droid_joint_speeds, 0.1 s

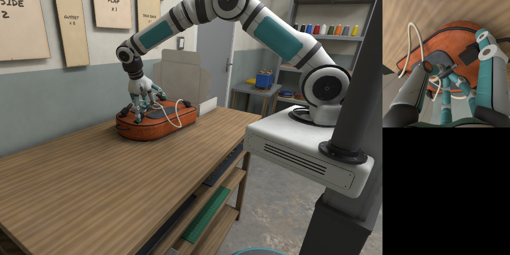R joints -25 48 71 -23 67 24, 680 191 142, 8 -36 -93, 98 20 0, 13, tips 0 -15 146, 89 -29 145, 7 12 145, -8 12 145, -89 -29 145. Torso joints 730. Base. Camera -124 715 452, 65 -65 -39, -69 -72 5

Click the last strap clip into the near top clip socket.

[-0.04, 0.05, -0.03, 0.00, -0.01, 0.05, 1.00, 0.000, 0.000, 0.000, 0.000, 0.000, 0.000, 0.000, 0.000, 0.000, 0.000, 0.000, 0.000, 0.000, 0.000, 0.000, 0.000, 0.000, 0.000, 0.00]
